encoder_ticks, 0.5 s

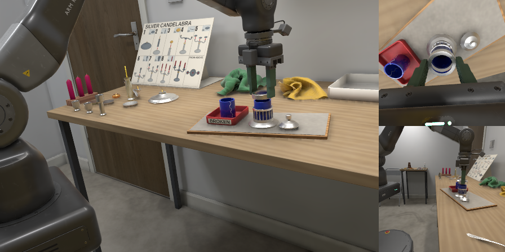R joints -3 51 64 0 65 3, 672 -39 99, 0 0 -100, 0 -100 0, 51. Torso joints 431. Camera 43 -662 335, 50 80 -33, 81 -57 -12
2019,2627,2777,2046,2786,2077,51,431

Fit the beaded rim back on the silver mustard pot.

2019,2639,2786,2046,2765,2078,47,431
